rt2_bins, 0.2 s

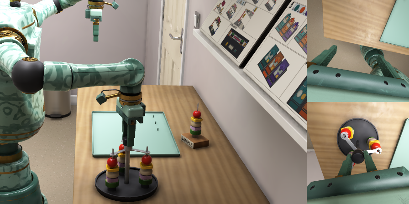R 436 -442 159, 0 0 -100, -26 97 0, 31. L 347 341 303, 0 0 -100, 0 -100 0, 110. Base. Camera 312 -1795 771, 13 93 -34, 99 -12 5

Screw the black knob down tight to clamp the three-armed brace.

0 128 126 129 127 128 128 255 128 128 128 128 128 128 0 128 128 128
